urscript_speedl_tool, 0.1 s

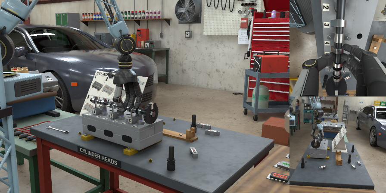R -85 343 1357, 0 100 0, 63 0 77, 11, tips 0 -17 175, 30 23 178, 0 17 178, -30 31 178. Camera 524, 0 21 98, 100 0 0

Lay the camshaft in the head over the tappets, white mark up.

speedl(in_tool([0.004, -0.007, 0.037, -0.19, -0.02, 0.00]), a=5)
rq_move(255)
set_thumb([0.000, 0.000, 0.000])
set_index([0.000, 0.000, 0.000])
set_middle([0.000, 0.000, 0.000])
set_ring([0.000, 0.000, 0.000])
